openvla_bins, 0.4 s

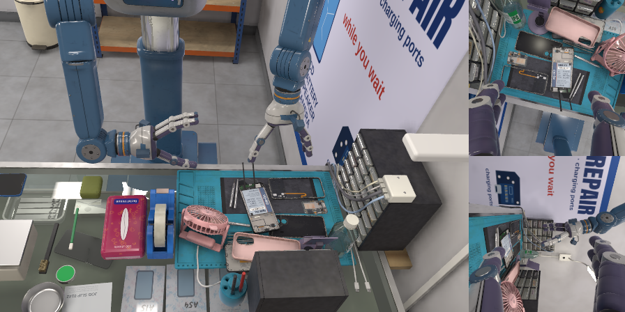R -106 -33 998, 99 -3 15, 8 -75 -66, 126, tips 0 -76 145, 12 74 147, -12 74 147. L 115 -7 1006, -3 84 55, -96 13 -25, 126, tips 0 75 145, 12 -74 146, -12 -74 146. Camera 1737, 11 -66 -74

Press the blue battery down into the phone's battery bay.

128 128 128 128 128 128 255 128 128 128 128 128 128 128 128 128 128 127 128 128 128 128 255 128 128 128 128 128 128 128 128 128
